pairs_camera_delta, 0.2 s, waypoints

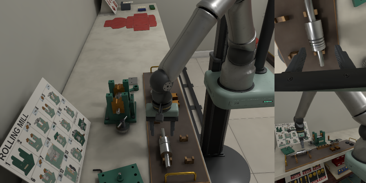R 94 152 866, 7 83 56, -99 1 11, 60. Base. Camera 718, -7 -83 -56

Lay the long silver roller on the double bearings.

position x=+10 y=+18 z=-7 rotation rx=-0.7 ry=-4.7 rz=-2.8 | base forward=+0 left=+0 turn_left=+0.0
